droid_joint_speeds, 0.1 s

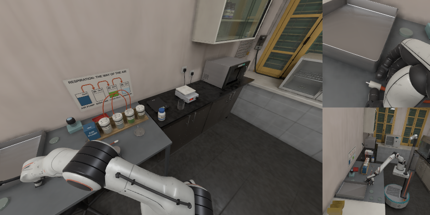R joints -61 50 74 145 -20 -88, 478 733 -2, -11 40 -91, 96 28 0, 10, tips 24 44 154, 25 89 156, 9 62 105, -14 57 94, -30 55 85. Torso joints 499. Base. Camera 23 132 719, 75 -25 -61, -31 -95 0

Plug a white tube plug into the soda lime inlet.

[0.00, -0.02, 0.03, -0.04, 0.01, 0.03, 0.95, 0.000, 0.000, 0.000, 0.006, -0.016, 0.000, 0.000, 0.000, 0.000, 0.000, 0.000, 0.000, 0.000, 0.000, 0.000, 0.000, 0.000, 0.000, 0.00]
